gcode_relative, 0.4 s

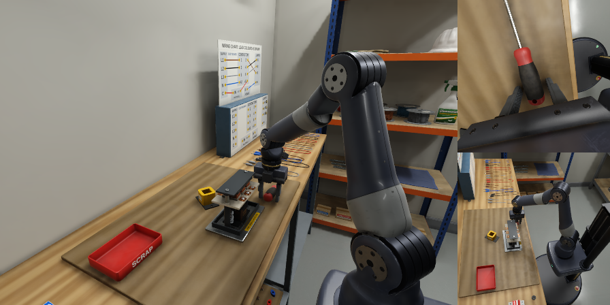R 383 -275 24, 0 0 -100, -100 3 0, 52. Base. Camera 194 477 489, 39 -85 -36, -91 -42 -1

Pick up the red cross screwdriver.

G91 G1 X0.3 Y0.4 Z-0.1 A0.0 B0.0 C0.0 S11.6
